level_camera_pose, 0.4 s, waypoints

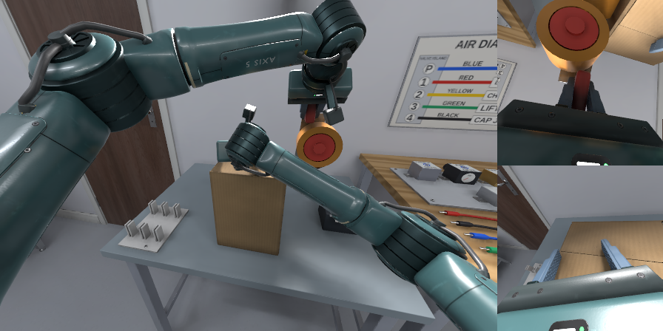R -31 199 476, -14 45 88, 99 2 15, 76. L 152 77 455, 17 63 76, -98 4 19, 22. Base. Head 11 26. Camera 482, 0 44 90, 100 0 0
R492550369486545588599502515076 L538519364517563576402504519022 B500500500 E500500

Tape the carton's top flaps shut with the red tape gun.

R492550369487546588599502514076 L534514365518563576402505519000
